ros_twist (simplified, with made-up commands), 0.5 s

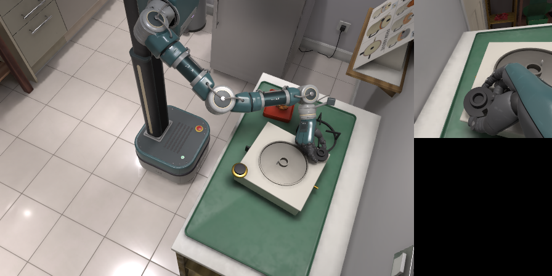R 756 -186 106, 70 -12 -71, -18 -98 -1, 35, tips 15 12 125, 15 81 125, 6 44 74, -10 40 66, -21 39 59. Base. Camera 610 -937 1216, -20 48 -85, 90 43 3

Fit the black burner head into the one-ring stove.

twist: {linear: {x: -0.008, y: -0.009, z: 0.028}, angular: {x: 0.01, y: -0.01, z: 0.10}}
gripper: {position: 0.018}
thumb: {thumb_x: 0.004, thumb_y: 0.045, thumb_z: -0.012}
index: {index_x: 0.005, index_y: -0.044, index_z: -0.013}
middle: {middle_x: 0.000, middle_y: 0.000, middle_z: -0.010}
ring: {ring_x: 0.000, ring_y: 0.000, ring_z: -0.009}
little: {little_x: 0.001, little_y: 0.000, little_z: -0.009}
cmd_vel: {linear: {x: 0.000, y: 0.000}, angular: {z: 0.000}}
